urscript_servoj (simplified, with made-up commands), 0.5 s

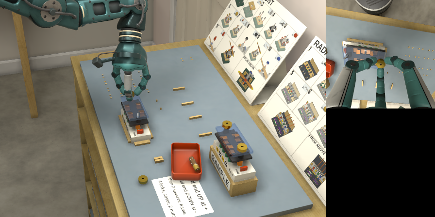R joints 5 46 36 -30 -109 -50, 546 -91 940, -1 0 -100, 74 67 0, 22, tips 0 -19 153, 17 10 153, -16 9 153. Torso joints 824. Base. Camera -174 -954 1737, 56 57 -61, 72 -69 2
servoj([0.0856, 0.7974, 0.6210, -0.5175, -1.8979, -0.8709])
rq_move(218)
set_thumb([0.000, -0.019, 0.153])
set_index([0.017, 0.010, 0.153])
set_middle([-0.016, 0.009, 0.153])
set_torso([0.824])
set_base([0.000, 0.000, 0.0000])

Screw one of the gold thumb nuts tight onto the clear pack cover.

servoj([0.0488, 0.4848, 1.2092, -0.6720, -1.5201, -1.8299])
rq_move(199)
set_thumb([0.000, -0.025, 0.153])
set_index([0.021, 0.012, 0.153])
set_middle([-0.022, 0.013, 0.153])
set_base([0.000, 0.000, 0.0002])
